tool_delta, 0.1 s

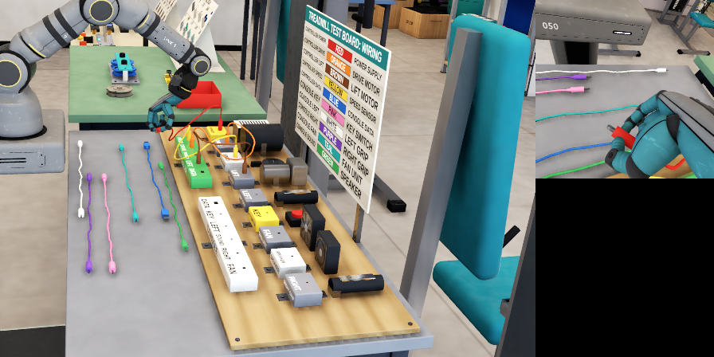R -247 629 1792, 5 89 -45, -86 26 43, 2, tips 17 28 90, 15 47 92, 5 38 53. Base. Camera 1542, 3 38 92, 100 -7 0

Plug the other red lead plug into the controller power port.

R504486475504478535498t502515493i503487492m500500500 B500500500
